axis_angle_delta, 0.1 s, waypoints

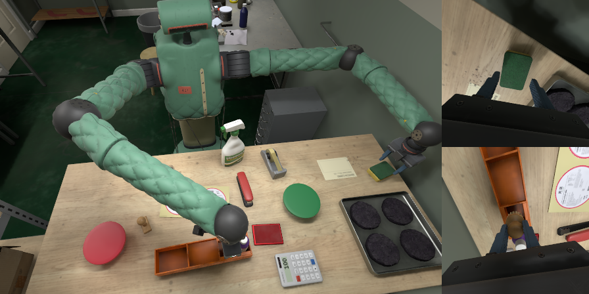R 896 43 1026, 0 0 -100, -100 -2 0, 30. L 698 778 974, 0 0 -100, 97 23 0, 64. Base. Camera 1043 -2 1771, -57 9 -82, 17 99 0

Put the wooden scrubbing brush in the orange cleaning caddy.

right position: 0.0 -0.1 -2.3; rotation: 0.10 0.24 0.97 0.3; gripper: 0.0
left position: -0.1 -0.1 0.0; rotation: -0.04 0.64 -0.77 0.6
base: 0.0 0.0 0.0
